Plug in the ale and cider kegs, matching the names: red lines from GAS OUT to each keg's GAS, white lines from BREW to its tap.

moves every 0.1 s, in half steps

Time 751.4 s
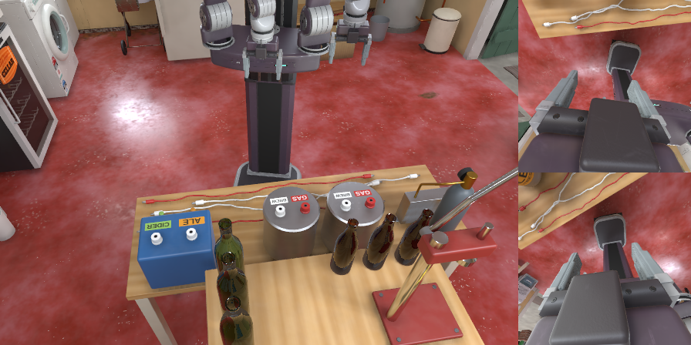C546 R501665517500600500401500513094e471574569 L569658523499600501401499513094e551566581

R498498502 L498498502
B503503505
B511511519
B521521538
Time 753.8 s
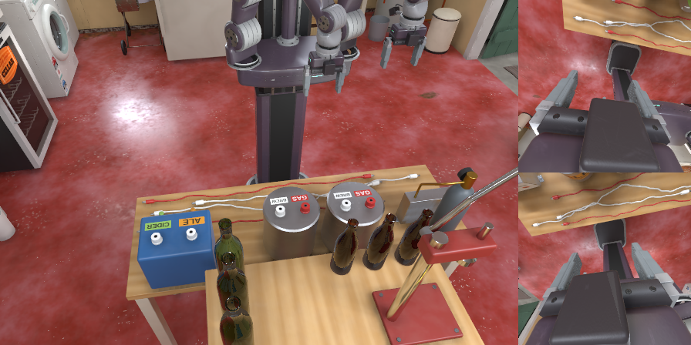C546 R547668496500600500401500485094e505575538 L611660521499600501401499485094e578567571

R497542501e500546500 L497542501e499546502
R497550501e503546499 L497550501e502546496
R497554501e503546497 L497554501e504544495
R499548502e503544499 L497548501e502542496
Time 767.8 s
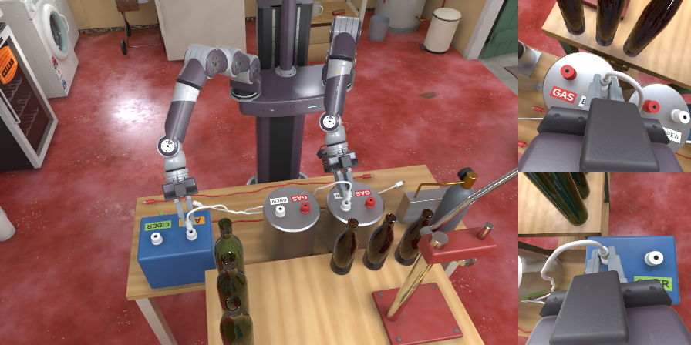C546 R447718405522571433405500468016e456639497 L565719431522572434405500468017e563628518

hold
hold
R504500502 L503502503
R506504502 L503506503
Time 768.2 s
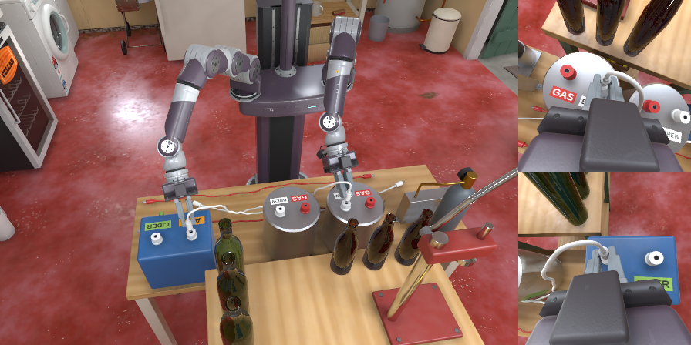C546 R447719405522571433405500468016e456639497 L565720431522572434405500468017e563628518

R505512504 L503512503
R503514503 L501514503
R501510503 L501510503
hold
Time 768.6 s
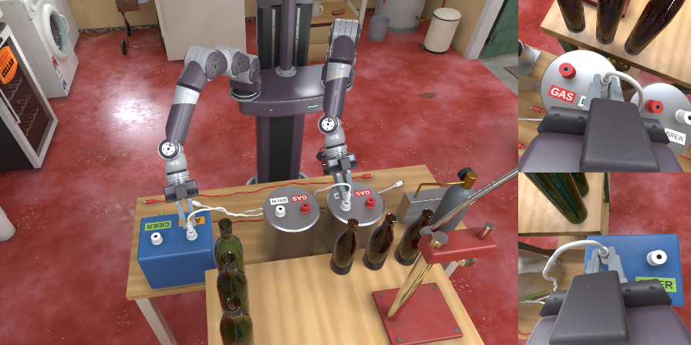C546 R447721405522571433405499468016e456640496 L565722432523571434405500468017e563630517

hold
hold
R503512503 L502512501
R503520503 L502522501
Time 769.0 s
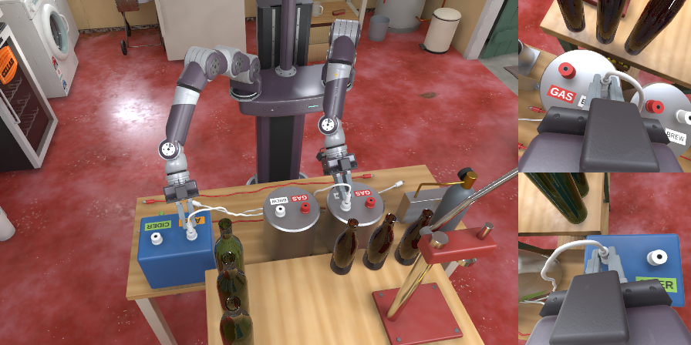C546 R447722405522570432405499468016e456641496 L565723432522571433405500468017e563630517

R503528503 L502528501
R503528503 L502530501
R503528503 L502532501
L502530501
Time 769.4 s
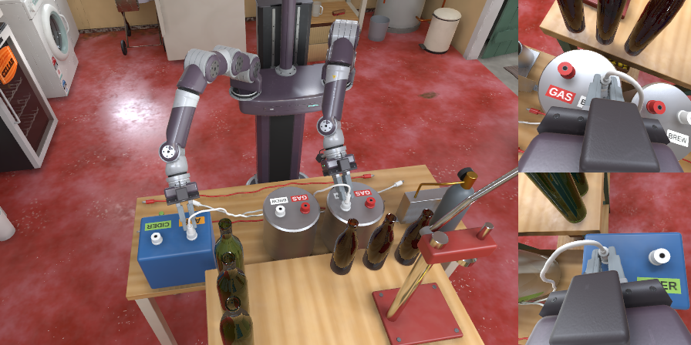C546 R447724405522569431405499468016e455643495 L565723432523569432405499468017e563632516

R504506502 L502520501
R504496502 L502510501
R503494503 L502506501
R503494503
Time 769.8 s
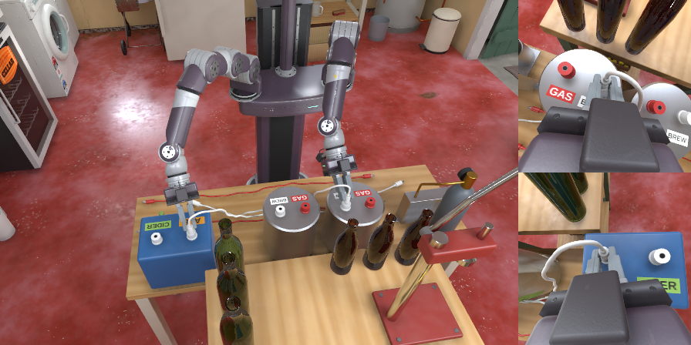C546 R447724405522571433405500468016e455642495 L565723431523571434405500467017e563631517

hold
hold
L501514503
L501522503
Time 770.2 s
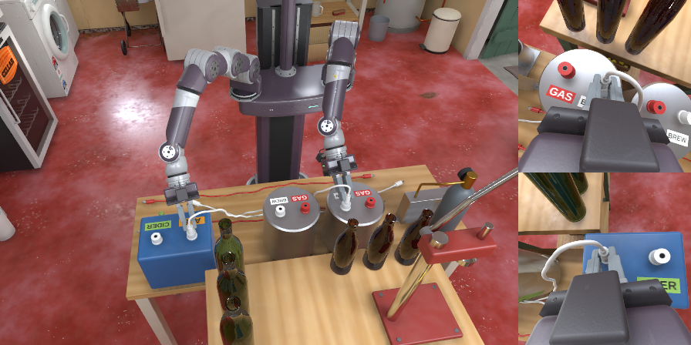C546 R447724405522571433405499468016e456642495 L565723431523571433405500467017e563631517

L501530503
L502536501
hold
hold
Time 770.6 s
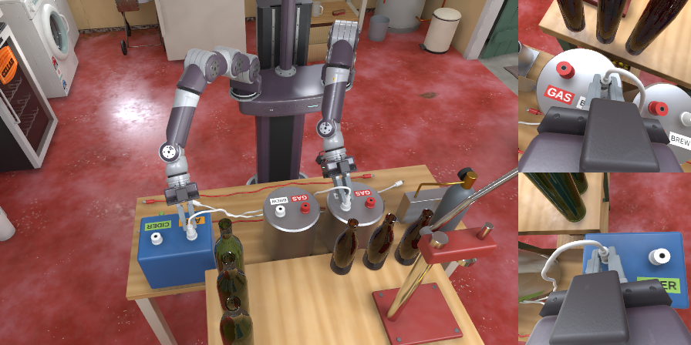C546 R447724405522571433405499468016e456642495 L565725431523570432406500467017e563633516

L502518505
L502510505
L502502505
L500496506
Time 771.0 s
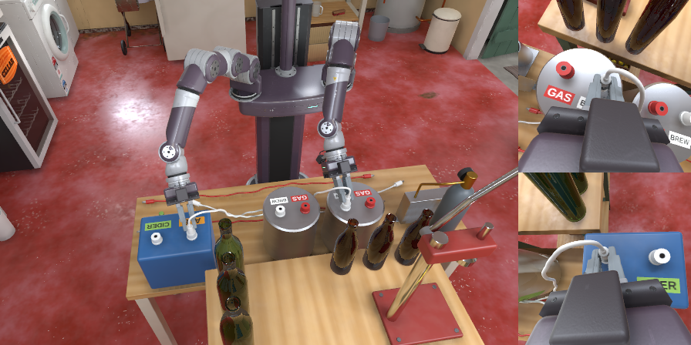C546 R447724405522571433405500468016e456642495 L565725431523571433405500468017e563632516

L500494506
hold
hold
R503494503500500500519 L500494506500500500519
hold
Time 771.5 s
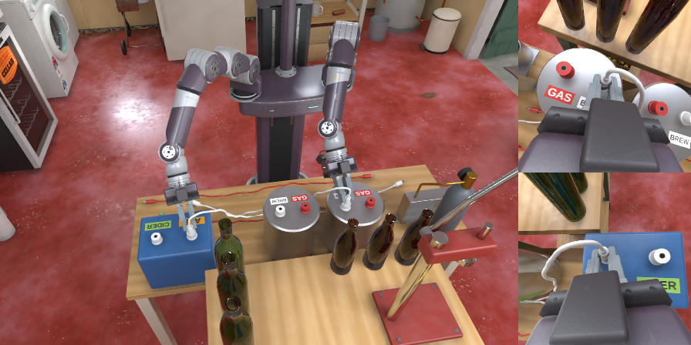C546 R447724405522571433405500468025e456641496 L565725431523571434405500468025e563632516

hold
hold
R500496506 L502496505
R492470529501498503500 L494466532
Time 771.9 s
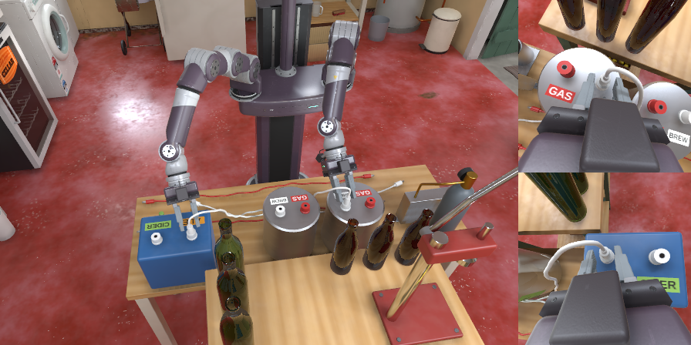C546 R447723405522571433405500468035e456641496 L565724432523572434405500468036e563631517

R485444554505496504500 L483436564503502499500
R483436569511492509500 L480430582513508494500
R484446567519488516500 L483444584525514491500
R485462563524486521500 L487466581534520490500
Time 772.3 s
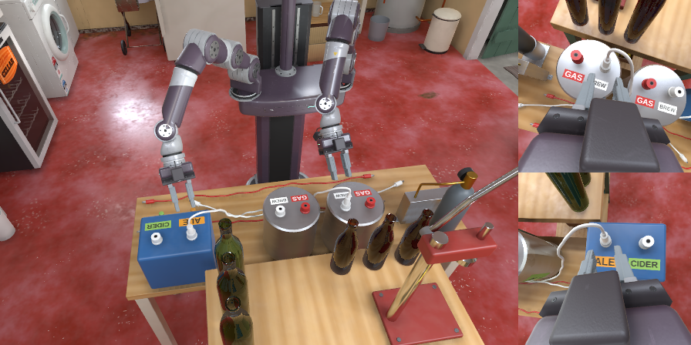C546 R443712417520577439407496463035e456630504 L561711446522576438404505473036e563618529

R487474564526484521500 L488484584537520489500
R487484568527484519500 L488494588535520488500
R488486573526484521500 L488498592535520488500
R488490577526484521500 L495502593535522488500
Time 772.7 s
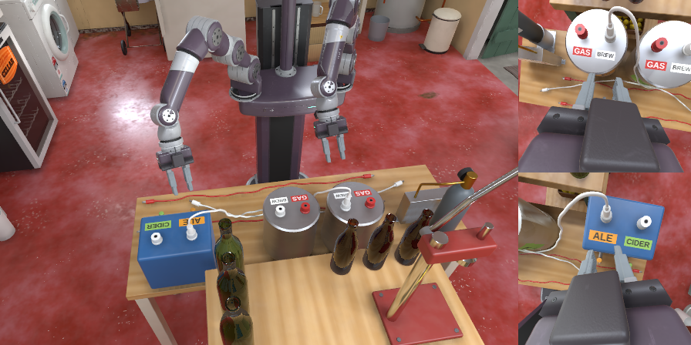C546 R440708430514588456413490452035e458623510 L558709463520587455402518490036e564611538

R490494578526482521503 L504508592535522488500
R491500576526482521500 L520518588535520488500
R491504576526482521506 L536526577537520489500
R491508576526482521500 L555534561537522489500
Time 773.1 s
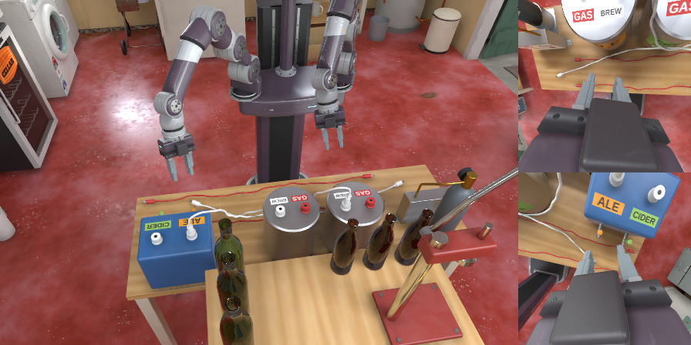C546 R437708445505596472421486440044e461618515 L561712480522594473404526510036e565608543

R490512573525482523507 L567540547534522490516
R491522570523482522500 L577544533534522490500
R495532567523482522500 L582546522534522490500
R495542561523482522500 L585546519532522489500
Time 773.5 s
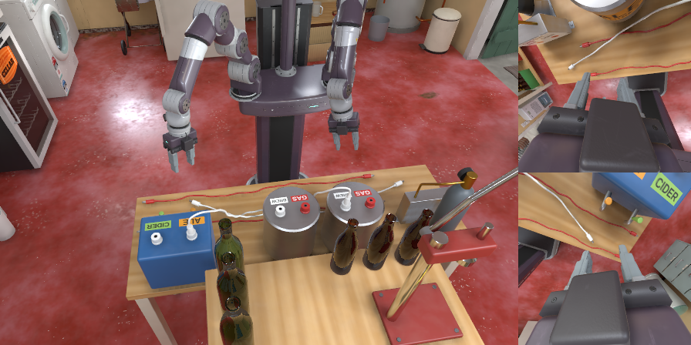C546 R435713459492599487432485428051e463616518 L576721487525596492409526532052e570611536

R496552552523480524500 L586546517530524489500
R498560542523480524500 L586546517530524489500
R500564537521482523500 L588546516530524489500
R500566532521482523500 L588548516530524489500
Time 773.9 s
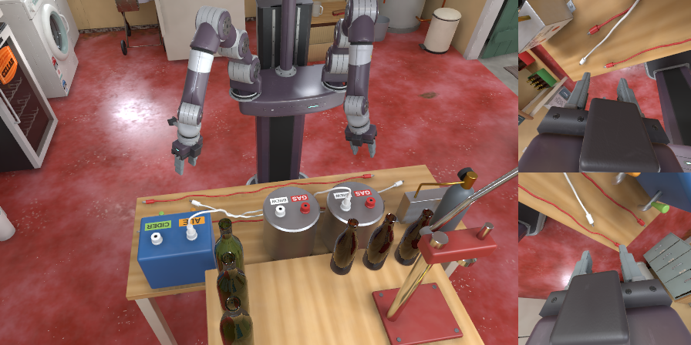C546 R434725468477597500445487418051e465619513 L593731490531594509418522552052e576618525

R501566530520482525500 L590548517529526486500
R501568529520482525500 L588548516529526486500
R500568526517480526500e514548443 L587550514528526485500e518532471
R501568524517480526500e507528466 L585554513528526483500e533564446
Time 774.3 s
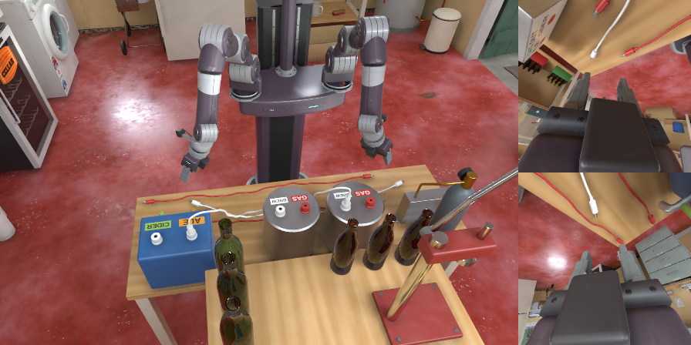C546 R434739473459591509458490410051e467628503 L611741494541588522431515571052e583629515

R502568522517482526500e521566444 L582560511528524483500
R502570516519484527500e526576441 L572564510526524483500
R504570512517482526500e528584442 L563564508524524484500
R503570508515482526500e530588447 L553566507522522483500
